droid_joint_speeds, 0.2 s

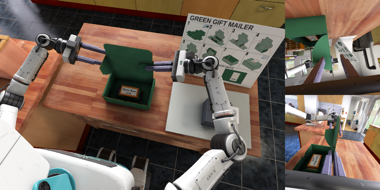R joints 71 42 -63 67 -40 73 -77, 566 -106 1020, -1 95 -31, 100 1 0, 6. L joints 61 41 -46 71 -53 74 -69, 574 118 1020, 8 -95 -31, 100 8 0, 55. Torso joints 320. Base. Camera 190 -198 1614, 36 13 -92, 23 -97 -5

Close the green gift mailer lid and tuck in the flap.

[-0.02, 0.03, 0.01, 0.07, -0.01, -0.04, -0.04, 1.00, 0.19, -0.36, -0.12, -0.26, -0.07, 0.20, -0.12, 0.57, 0.000, 0.000, 0.000, 0.00]
